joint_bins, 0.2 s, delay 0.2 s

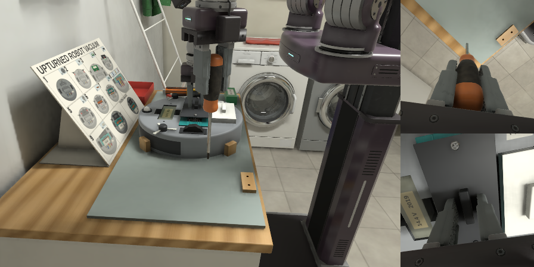R joints -35 40 35 71 1 33 -55, 421 69 110, -1 0 -100, -100 1 1, 28. L joints 37 16 26 90 0 48 87, 381 432 286, 1 0 -100, -83 -56 0, 30. Torso joints 792. Base. Camera 386 914 436, 2 -89 -46, -100 -4 3

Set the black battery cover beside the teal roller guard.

128 124 126 129 128 132 128 87 128 128 128 128 128 128 128 56 128 128 128 128
